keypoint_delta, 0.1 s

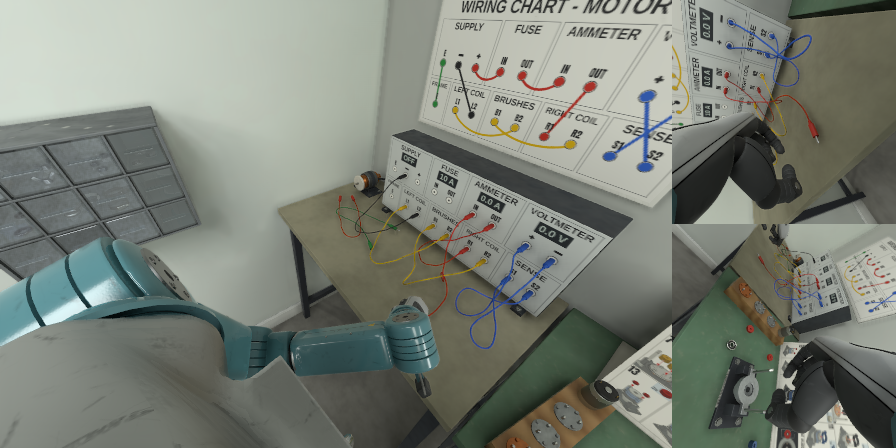R 501 470 -115, 39 92 3, -6 0 100, 11, tips 18 28 106, 17 66 108, 6 43 74. L 132 548 311, -35 85 40, -76 0 -65, 10, tips 18 -29 106, 18 -65 107, 6 -43 74. Base. Head 46 40. Camera 633, 0 65 76, 100 0 0

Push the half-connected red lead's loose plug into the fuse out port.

R500500500501500496500500505t500500500i500500499m500500500 L520502517493502476479502478t500500500i500500500m500500500 B500500500
